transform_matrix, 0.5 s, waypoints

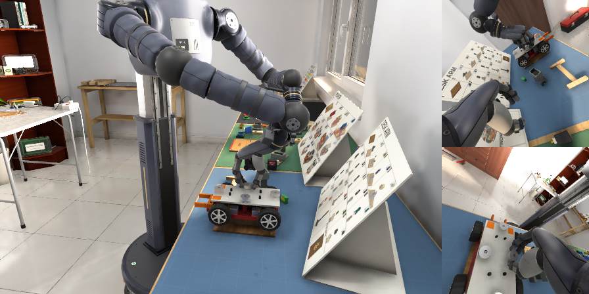R 521 -120 853, 0 0 -100, -98 -22 0, 16, tips 15 33 123, 24 64 125, 6 65 125, -10 40 62, -21 40 56. L 449 169 895, 0 0 -100, -67 74 0, 37, tips 14 -20 125, 23 -73 125, 7 -73 125, -10 -40 66, -21 -39 59. Base. Camera 996 -687 1216, -68 66 -33, 70 72 0
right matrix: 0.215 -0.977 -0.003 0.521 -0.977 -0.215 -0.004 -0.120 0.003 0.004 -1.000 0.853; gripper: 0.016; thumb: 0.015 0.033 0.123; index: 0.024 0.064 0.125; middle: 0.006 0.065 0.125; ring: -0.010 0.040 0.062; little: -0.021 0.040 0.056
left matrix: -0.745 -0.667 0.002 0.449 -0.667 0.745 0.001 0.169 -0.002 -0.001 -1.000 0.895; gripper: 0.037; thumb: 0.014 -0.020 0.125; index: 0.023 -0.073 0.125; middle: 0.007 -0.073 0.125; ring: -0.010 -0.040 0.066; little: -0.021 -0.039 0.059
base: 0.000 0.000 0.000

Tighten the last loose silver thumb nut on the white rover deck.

right matrix: -0.606 -0.796 -0.006 0.521 -0.796 0.606 0.000 -0.121 0.003 0.005 -1.000 0.852; gripper: 0.001; thumb: 0.017 0.050 0.117; index: 0.022 0.053 0.121; middle: 0.006 0.055 0.121; ring: -0.010 0.041 0.057; little: -0.021 0.041 0.052
left thumb: 0.015 -0.020 0.125; little: -0.021 -0.039 0.060
